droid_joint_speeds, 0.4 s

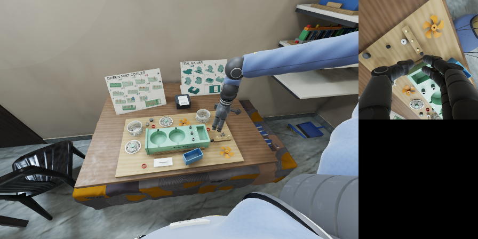R joints 115 64 -130 125 -70 -2 13, 574 -418 968, 0 0 -100, -70 72 0, 18, tips 0 -21 176, 15 20 178, -15 20 178. Torso joints 783. Base. Head -18 47. Camera 132 -33 1599, 65 -20 -73, -30 -95 0

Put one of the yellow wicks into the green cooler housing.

[-0.05, 0.01, 0.02, -0.01, 0.01, -0.04, -0.02, 0.88, 0.000, 0.000, 0.000, 0.000, 0.000, 0.000, 0.000, 0.000, 0.000, -0.001, 0.000, 0.000, 0.000, 0.00, 0.00]
